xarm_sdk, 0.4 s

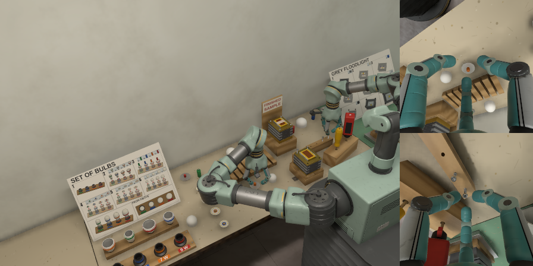R 556 -307 96, 0 0 -100, 50 -87 0, 22, tips 0 -19 146, 17 9 147, -16 9 146. L 429 201 149, 0 0 -100, 0 100 0, 38, tips 0 27 147, 23 -14 147, -24 -13 147. Base. Camera -520 794 1344, 72 -28 -63, -44 -89 -12
right.set_servo_cartesian([556.2, -306.9, 95.7, -180.0, 0.0, 29.9])
right.set_gripper_position(130)
right.move_thumb(0.0, -18.8, 146.2)
right.move_index(16.8, 9.2, 146.8)
right.move_middle(-16.3, 9.3, 146.3)
left.set_servo_cartesian([429.3, 200.7, 148.7, -179.9, -0.1, 179.8])
left.set_gripper_position(228)
left.move_thumb(0.0, 27.2, 146.5)
left.move_index(23.2, -13.5, 146.7)
left.move_middle(-23.5, -13.3, 146.9)
base.move(0.0, 0.0, 0.0)

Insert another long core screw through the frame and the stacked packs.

right.set_servo_cartesian([555.0, -305.2, 85.6, -180.0, -0.1, 29.9])
right.set_gripper_position(129)
right.move_thumb(0.0, -18.9, 146.2)
right.move_index(16.9, 9.1, 146.7)
right.move_middle(-16.4, 9.3, 146.2)
left.set_servo_cartesian([429.6, 200.5, 148.7, -179.9, -0.2, 179.8])
left.move_thumb(0.0, 26.9, 146.4)
left.move_index(23.1, -13.5, 146.8)
left.move_middle(-23.4, -13.3, 146.9)
base.move(0.0, 0.1, 0.0)
